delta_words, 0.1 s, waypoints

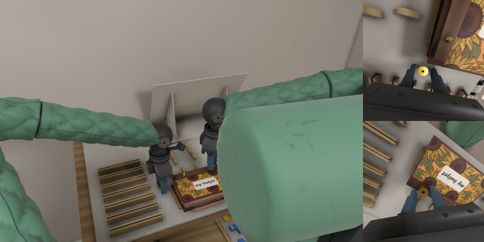R 106 623 744, 0 100 0, -41 0 -91, 33. L -73 679 690, 0 100 0, 37 0 -93, 38. Base. Camera 702, 0 52 86, 100 1 0

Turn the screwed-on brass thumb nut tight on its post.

R right 0 ccw 10 close 1 L right 0 tipaway 0 B500500500
